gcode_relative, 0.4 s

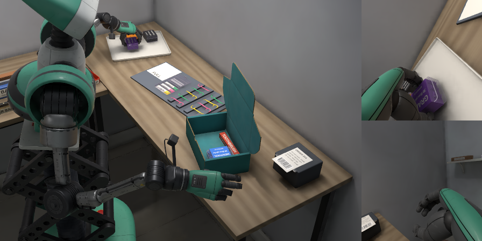R 516 -434 194, 74 35 -58, 63 -66 40, 24, tips 15 27 124, 24 66 125, 6 66 125, -10 41 66, -22 39 59. L 286 732 36, 12 35 -93, -98 -11 -17, 49, tips 15 -13 124, 24 -77 125, 6 -78 125, -10 -40 58, -21 -40 53. Base. Camera 250 -1339 1120, 11 79 -61, 99 -13 0

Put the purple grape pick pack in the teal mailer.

T1 G91 G1 X0.0 Y0.0 Z0.0 A0.0 B0.0 C0.0 S24.3
T2 G91 G1 X17.9 Y-36.7 Z53.7 A3.6 B-0.3 C-7.6 S34.7
T2 M100 (ring) -0.8 -1.6 -1.8
T2 M100 (little) -0.3 -0.8 -1.0
